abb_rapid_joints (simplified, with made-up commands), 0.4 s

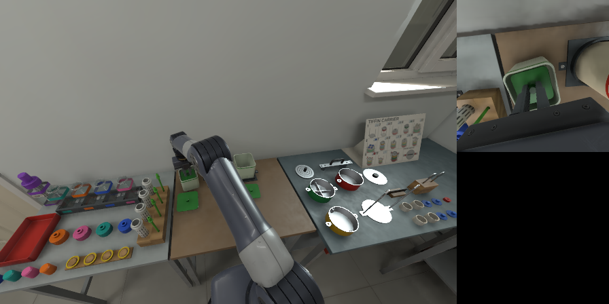R joints -24 68 42 0 70 12, 635 261 88, -1 0 -100, 21 -98 0, 15. Torso joints 536. Base. Camera 25 141 769, 73 -12 -67, -16 -99 0
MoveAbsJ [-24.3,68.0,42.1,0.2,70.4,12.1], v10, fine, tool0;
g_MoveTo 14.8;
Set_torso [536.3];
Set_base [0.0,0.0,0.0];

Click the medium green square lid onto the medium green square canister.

MoveAbsJ [-24.3,67.9,42.1,0.2,70.5,12.2], v10, fine, tool0;
g_MoveTo 29.8;
Set_base [0.0,-0.2,0.0];
